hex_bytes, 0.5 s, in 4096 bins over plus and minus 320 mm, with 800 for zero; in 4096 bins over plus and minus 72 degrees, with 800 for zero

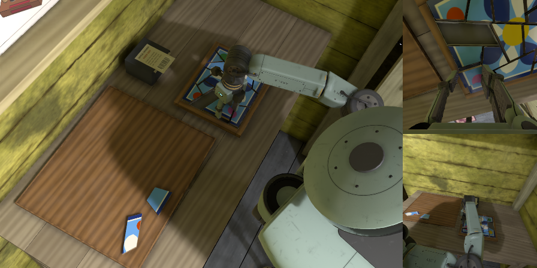R 184 1208 767, 0 100 0, 77 0 64, 49. Base. Camera 1267, 8 87 48, 100 -9 0

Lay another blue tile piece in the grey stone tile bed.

7FE8048227F77FB812A3C800800800
